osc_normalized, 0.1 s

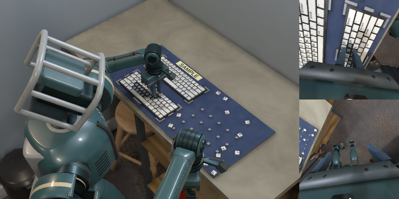R 390 -146 289, 0 0 -100, 0 -100 0, 110. L 258 471 48, 0 0 -100, -74 -67 0, 20. Base. Camera 385 -846 1395, -8 68 -72, 100 4 -7

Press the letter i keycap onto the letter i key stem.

[0.000, 0.000, 0.000, 0.000, 0.000, 0.000, -1.00, 0.089, -0.120, 0.020, -0.008, -0.009, -0.075, 0.56, 0.000, 0.000, 0.000]
